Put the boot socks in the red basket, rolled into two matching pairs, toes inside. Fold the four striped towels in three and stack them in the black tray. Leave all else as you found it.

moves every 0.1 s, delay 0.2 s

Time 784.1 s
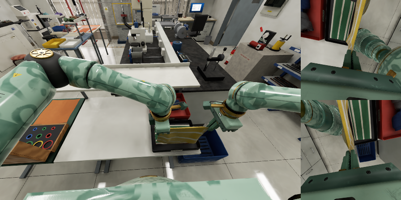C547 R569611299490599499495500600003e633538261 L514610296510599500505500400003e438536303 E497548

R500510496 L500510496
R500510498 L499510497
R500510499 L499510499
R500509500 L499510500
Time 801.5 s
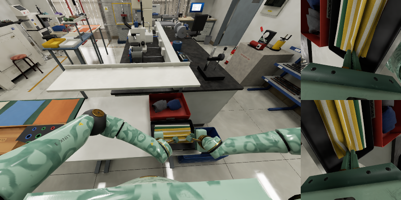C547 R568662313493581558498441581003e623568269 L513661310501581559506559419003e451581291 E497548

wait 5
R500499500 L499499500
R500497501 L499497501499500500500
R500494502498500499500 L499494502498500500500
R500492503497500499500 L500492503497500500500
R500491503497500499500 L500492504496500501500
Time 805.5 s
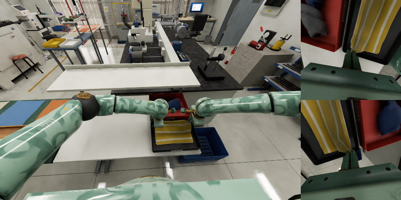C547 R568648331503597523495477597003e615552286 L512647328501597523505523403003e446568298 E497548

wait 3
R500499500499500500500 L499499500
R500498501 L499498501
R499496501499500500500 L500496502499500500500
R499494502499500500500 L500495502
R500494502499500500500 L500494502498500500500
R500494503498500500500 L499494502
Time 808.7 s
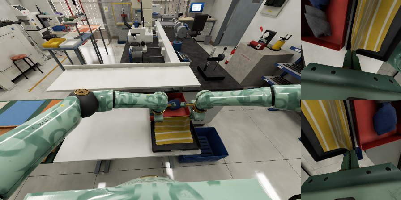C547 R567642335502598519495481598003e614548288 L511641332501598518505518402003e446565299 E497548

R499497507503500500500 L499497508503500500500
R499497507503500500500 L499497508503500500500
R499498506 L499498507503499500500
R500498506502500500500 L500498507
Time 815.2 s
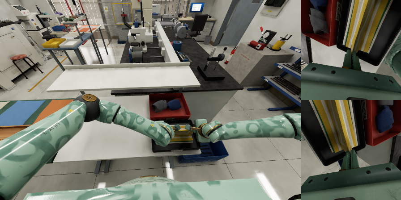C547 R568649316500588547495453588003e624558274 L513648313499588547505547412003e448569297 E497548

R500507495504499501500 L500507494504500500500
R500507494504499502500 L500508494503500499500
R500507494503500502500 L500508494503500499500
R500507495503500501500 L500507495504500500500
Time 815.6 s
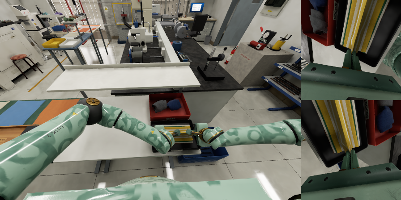C547 R568653313498585552495448585003e625561271 L513652310499585552504552415003e450573295 E497548

R500507495503500501500 L500507495503500500500
R500507496503500501500 L500507496503500499500
R500507497502500501500 L500507496
R500507497502500501500 L500507496502500500500
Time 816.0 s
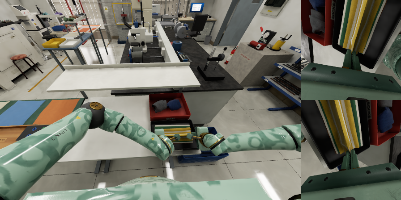C547 R568656311496583555496445583003e625564270 L513654309500583555505555417003e451575294 E497548

R500507497502499501500 L500507498502500500500e504503498
R500507497502499501500 L500507498502500500500
R500506498502500501500 L500506497502500500500
R500506498502500501500 L500505497e497511494
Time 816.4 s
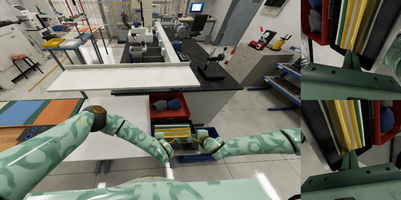C547 R569659310495581558497442581003e624566268 L513658307501581558505558419003e452578293 E497548

R500504498501500501500 L499504498501500499500e494512494
R500503498 L499503499e495510495
L499502499501500500500e497505497
hold
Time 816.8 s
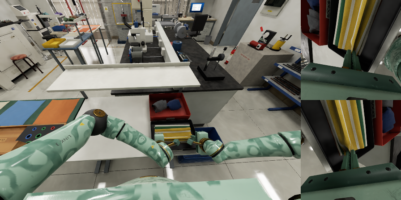C547 R568661309493580560497440580003e624568268 L513660306501580560505559420003e451581291 E497548

hold
hold
L500499500
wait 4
R500498501 L500498500
R500496502 L500497502499500500500
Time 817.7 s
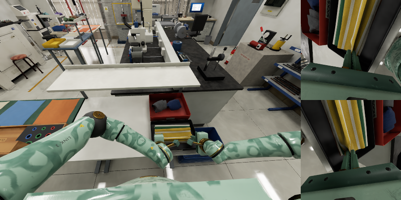C547 R569662309493580560497440580003e624568268 L513661306501580560505560420003e451583290 E497548

R500493503499500499500 L499494504498500500500
R500491504497500499500 L499491505497500500500
R499490505497500499500 L499490505497500500500
R499490506497500499500 L500489506497500500500
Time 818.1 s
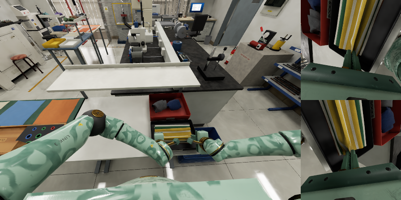C547 R569660310494581559497441581003e624567268 L513659308501581559505559419003e450581291 E497548

R500489506497500499500e499490507 L500489506497500501500
R500489506497501499500 L499489506497500501500
R499489507497501499500 L499490507497500501500
R499490509497500498500 L499491509497500500500
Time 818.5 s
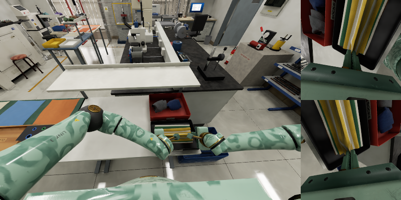C547 R568655313495584554497445584003e625562271 L513654310500584554505554416003e448577294 E497548

R499490510496500498500 L499490511496500500500
R499491511495500499500 L499491511495500500500
R499491512495500499500 L499491512495500500500
R500491513496500499500 L499491513496500500500
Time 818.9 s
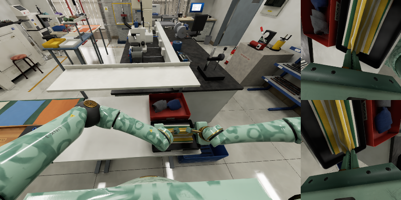C547 R568651317497586550496450586003e624560273 L512650314500586550505550414003e447574295 E497548

R499491513496500499500 L499491513496500500500
R499491512496500498500 L499491512495500500500
R499491512496500498500 L499492512495499501500
R499492512496501499500 L499492512496499501500
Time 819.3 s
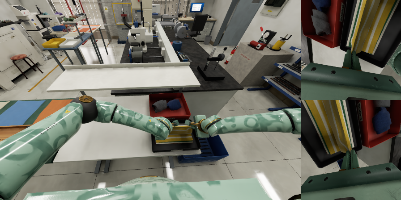C547 R568647323499590544495456590003e622555277 L512646320500590543505543410003e445569297 E497548

R500494512496501499500 L499493512497500500500
R499494511497500499500 L499494512498500499500
R499494511497500499500 L499495512498500500500
R499494511 L499495512497500500500
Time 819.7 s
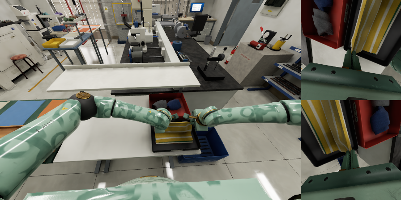C547 R568645327500592539495461592003e620552280 L512644325500592539505539408003e445568298 E497548

R500495512498500500500 L499494512
R500495511497500499500 L499494512498500500500
R500495511497500499500e493491509 L499495512497500500500
R499495511498500499500 L499496512
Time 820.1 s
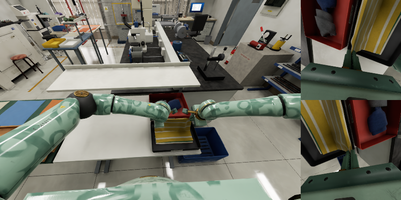C547 R568643332501593536495464593003e618550283 L512641330500593536505536407003e444566299 E497548

R499495510 L499496511499500499500
R499496509499500500500 L499497509499500500500
R499497508 L499497508
R500498508 L500498508
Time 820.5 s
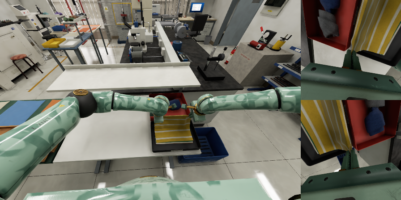C547 R567641337502594533495467594003e616547286 L511640335500594533505533406003e445565299 E497548

R500499507501500500500 L500498508501500500500
R499499507 L499499508
R499498507501500500500 L499499508
R499498508 L499499508501500500500
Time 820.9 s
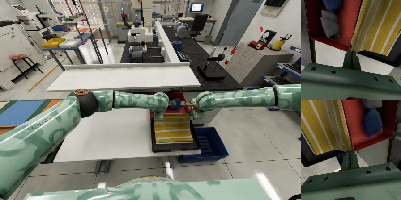C547 R567640340502594533495467594003e614547287 L511639338500594533505533406003e446565299 E497548

R500498507 L500498507
R500498506 L500498507e502496500
R500499505501500500500 L499498505
R499499503 L499499503
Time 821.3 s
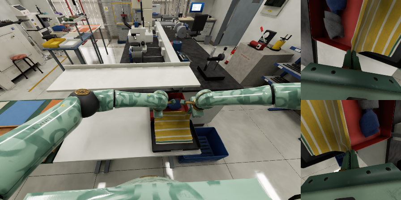C547 R567640343502594534495466594003e613547288 L511639342500594534505534406003e447565299 E497548

hold
R500499500
hold
hold
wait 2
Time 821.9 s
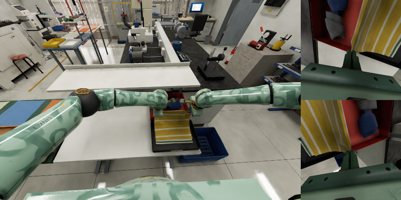C547 R567640345502594535495465594003e612547289 L511639343500594534505534406003e447564299 E497548

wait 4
R500500498499500500500 L500499499
R500500497 L500500497499500500500
R500500495498500499500 L500500494498500500500
R500500493497500499500 L500500491497500500500
R500500492496500499500 L500500490496500500500
R501500491496500499500 L500501489496500500500
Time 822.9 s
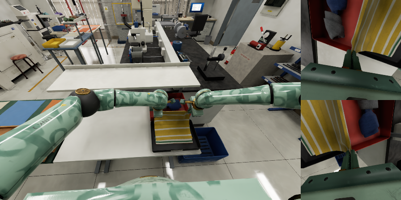C547 R567640344502594533495467594003e612547289 L511639342500595533505533406003e447564299 E497548

R501501490497500499500 L500501489497500500500
R500501490497500499500 L501501489497500500500
R500501490 L501501489
R500501490500501499500 L501501489
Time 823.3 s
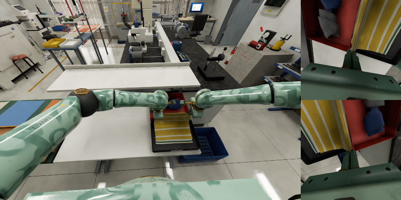C547 R567640340503596528494472596003e613546289 L511639338500596528505528404003e446564299 E497548

R501502489 L500502489
R501501489501500499500 L500502489501500501500
R501501490 L500502489
R501502491501500499500 L501501490501500501500
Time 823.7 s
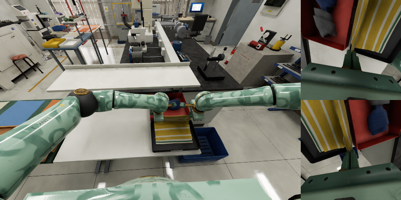C547 R567641335505596527495473596003e614547288 L511640333500596526505526404003e445565299 E497548

R500503491502500500500 L500501492502500501500
R500502492502500500500 L500502493503500500500
R500502493502500500500e506508493 L500502493503500500500
R500502493503500500500e508509491 L501502492502500500500
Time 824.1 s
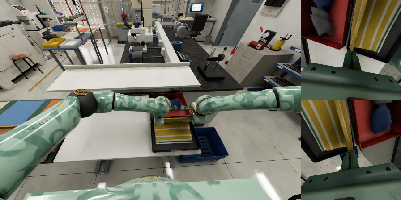C547 R567642332505596529494471596003e615547286 L512641329498596528504528404003e445565299 E497548

R500502493503500500500 L501502493502500500500
R500501493503500500500 L500502493503500500500
R500502494503500500500 L500502494503500500500
R500502494 L500502494502500500500
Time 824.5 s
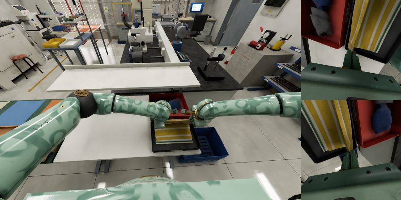C547 R567643329505594533494467594003e618551283 L512642326499595533504533406003e445566299 E497548

R501501496502500500500 L500501495
R501501497 L500500497501500500500
R500500498
hold
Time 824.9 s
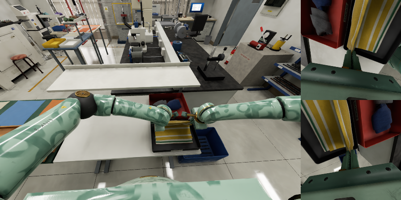C547 R568644327505593536494464593003e619552282 L512643324499594535504535406003e445566299 E497548

hold
hold
hold
hold
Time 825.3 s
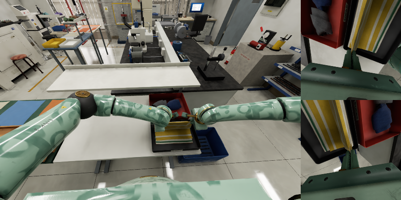C547 R568644327505593536494464593003e619552282 L512643324499593536505536407003e445566298 E497548

hold
hold
hold
hold
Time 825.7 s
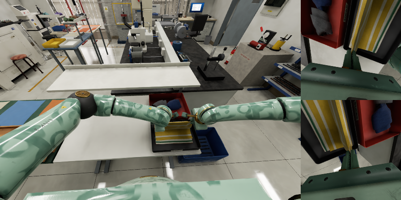C547 R568644327505593536494464593003e619552282 L512643324499593536505536407003e445566298 E497548

hold
hold
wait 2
R500501499 L500501499501500500500
R500502499501500501500 L500502498
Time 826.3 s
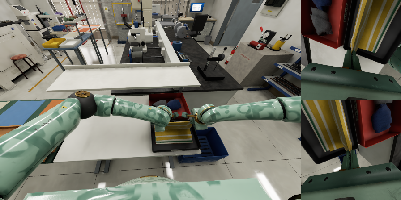C547 R568644327505593536494464593003e619552282 L512643324499593536505536407003e445566298 E497548

R500504498503499502500 L500504497502500500500
R500506497504499502500 L500506497504500500500
R500507496504500502500 L500507496504500500500
R500508496504500502500 L500508496504500499500
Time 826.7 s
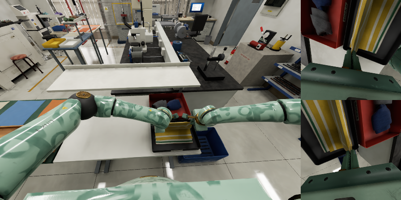C547 R568645326504592539494461592003e619553281 L512644323499593538505538408003e445567298 E497548

R500508496504500502500 L500508496504500499500
R500508496504499502500 L500508496505500500500e503503499
R500507496504499502500 L500507496505500500500
R500507495504500502500 L500507496504500500500
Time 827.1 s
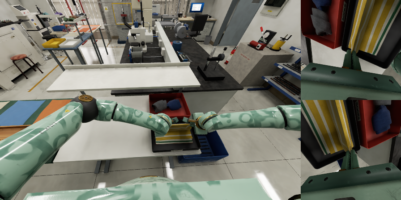C547 R568649325501590544495456590003e621556279 L512648322499590543505543410003e446570297 E497548

R500507495504500502500 L500508495504500500500
R500508495504500502500 L500508495504500500500
R500507496504500501500 L500507495504501499500
R500507496504500501500 L500507496504500499500
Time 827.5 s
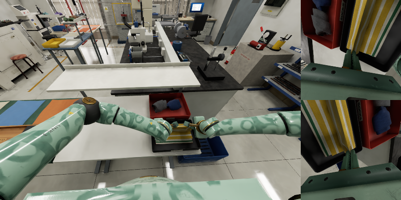C547 R568652323498587549496451587003e622559276 L512651320499587549505549413003e447571296 E497548

R500507495504499501500 L500508495504500500500
R501507495504499501500 L500507495503500500500
R501506495503500501500 L500505495503500500500
R500505495502500502500 L500505495502500500500
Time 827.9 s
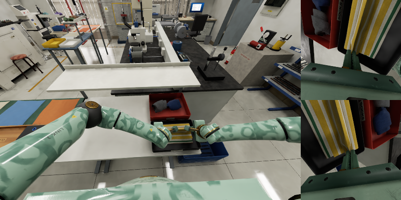C547 R568655321496584554496446584003e622562274 L512654318500584554505554416003e448575295 E497548

R500505495502500501500 L500505494502500499500
R500505495502500501500 L500505495502500499500
R500505495502500501500 L500505495503500500500
R500505495502500501500 L500505495
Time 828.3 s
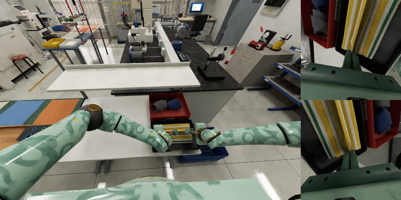C547 R568658319495582557497443582003e623565272 L512657316501582557505557418003e448578293 E497548

R500505495502500501500 L500505495502501500500
R500504495502500501500 L500504496502500499500
R500502497 L500503496
R500502498501500500500 L500502497501500500500
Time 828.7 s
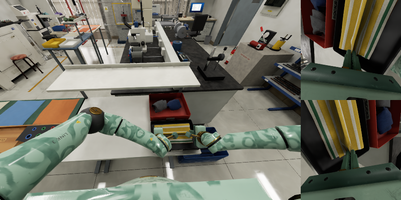C547 R568660317494581559497441581003e623567270 L512659314501581559505559420003e449579292 E497548

hold
hold
R500499500
hold
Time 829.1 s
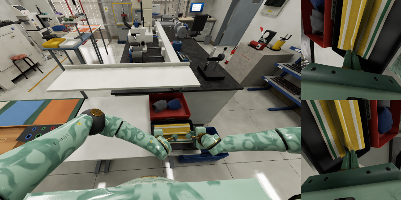C547 R568661317493580560498440580003e623568270 L512660313501580560505560420003e449581291 E497548

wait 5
R500500499 L500500499
R500501498 L500501498
R500502497501500500500 L500502497
R500502496 L500502496501500500500
R500503495501500500500 L500503495
R501503495 L500503494501500500500
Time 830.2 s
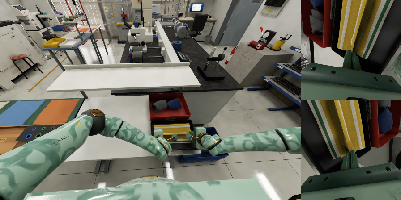C547 R568661316493580560497440580003e623568269 L512660313501580560505560420003e450581291 E497548

R501503495501500500500 L500503495501500500500
R501503495501500500500 L500503495
R500503495501500500500 L500503495501500500500
R500503495501500500500 L500503495
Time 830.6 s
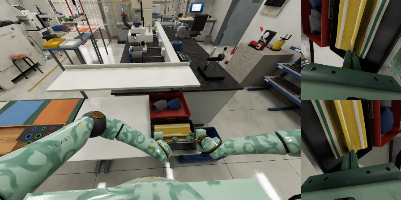C547 R568663314493579561497438579003e623570268 L513662311501579562505561421003e450583290 E497548

R500503496501500500500 L500503496501500500500
R500502496 L500502496
R500501497 L500501497
R500501498501500500500 L500501498
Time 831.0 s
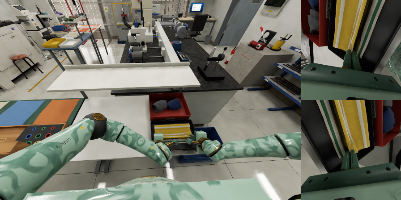C547 R568664312493578562497437578003e623571267 L513663309501578562505562422003e451584289 E497548

L499501499501500501500
hold
L500499500500500500500
hold
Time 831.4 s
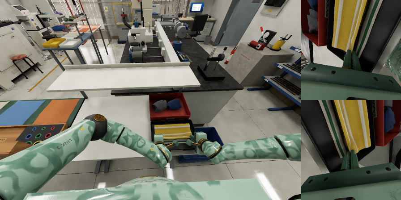C547 R568664311493577563497437577003e623572267 L513663308501578563505563423003e451585288 E497548

hold
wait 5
R500499499 L499500499
R500499498e500497502 L500500498
R500500496 L500500497
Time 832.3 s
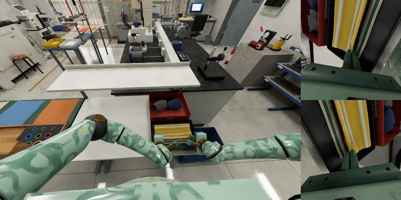C547 R568664311493577563497437577003e623572267 L513663308501578563505563422003e451585288 E497548

R500500496 L500500496
L500500496
R500499498 L500500497
hold
